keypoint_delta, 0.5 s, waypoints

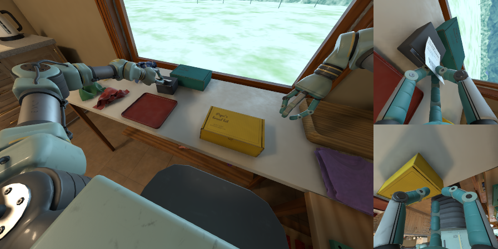R 396 342 355, -33 92 -20, 7 -19 -98, 28, tips 0 -22 147, 19 11 146, -19 11 146. L -159 397 713, 47 57 68, 16 -81 56, 0, tips 0 7 147, 5 -4 145, -6 -5 145. Base. Head 23 49. Camera 521, 0 75 66, 100 0 0

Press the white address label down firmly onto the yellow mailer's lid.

R500500500500502505500500496t500500500i500500500m501499500 L576419440502507495499512488t500490494i492506494m509506494 B500500500 E500500
